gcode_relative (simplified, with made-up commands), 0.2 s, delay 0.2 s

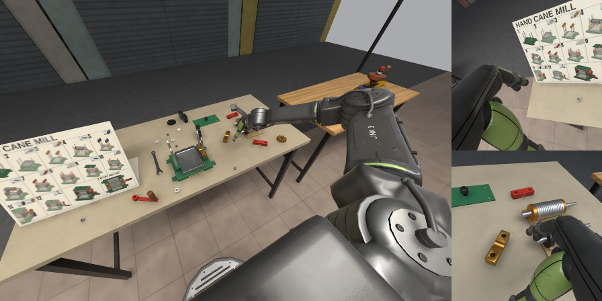R 595 -370 916, 29 32 -90, 74 -67 0, 96, tips 15 -11 123, 23 106 124, 6 106 125, -10 40 66, -21 39 60. L 412 336 1154, 0 1 -100, -83 -56 -1, 96, tips 15 10 123, 24 -103 125, 6 -104 125, -10 -40 66, -21 -40 59. Base. Head -28 47. Camera 92 -38 1418, 60 -32 -73, -47 -88 0

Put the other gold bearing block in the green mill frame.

T1 G91 G1 X24.5 Y2.2 Z-20.7
T2 G91 G1 X1.1 Y0.3 Z-0.5
